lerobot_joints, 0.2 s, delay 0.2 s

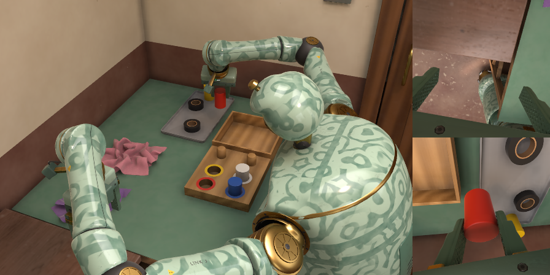R joints 136 60 -107 102 126 -125 -25, 571 -406 137, 14 -37 -92, 95 31 3, 40. L joints 146 59 -100 103 164 -135 96, 502 317 224, 0 0 -100, 0 -100 0, 110. Torso joints 139. Base. Camera -40 808 955, 39 -70 -59, -88 -47 -3
{"right_j1.pos": 135.6, "right_j2.pos": 59.7, "right_j3.pos": -106.8, "right_j4.pos": 102.5, "right_j5.pos": 125.7, "right_j6.pos": -125.3, "right_j7.pos": -25.0, "right_grip.pos": 36, "left_j1.pos": 146.2, "left_j2.pos": 58.7, "left_j3.pos": -100.4, "left_j4.pos": 102.8, "left_j5.pos": 163.9, "left_j6.pos": -135.1, "left_j7.pos": 96.2, "left_grip.pos": 100, "t1.pos": 138.5, "forward.pos": 0.0, "left.pos": 0.0, "turn_left.pos": 0.0}

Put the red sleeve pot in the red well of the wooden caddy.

{"right_j1.pos": 140.5, "right_j2.pos": 49.4, "right_j3.pos": -110.9, "right_j4.pos": 113.0, "right_j5.pos": 135.8, "right_j6.pos": -125.0, "right_j7.pos": -4.9, "right_grip.pos": 27, "left_j1.pos": 146.2, "left_j2.pos": 58.8, "left_j3.pos": -100.4, "left_j4.pos": 102.8, "left_j5.pos": 163.9, "left_j6.pos": -135.1, "left_j7.pos": 96.2, "left_grip.pos": 100, "t1.pos": 138.6, "forward.pos": 0.0, "left.pos": 0.0, "turn_left.pos": 0.0}
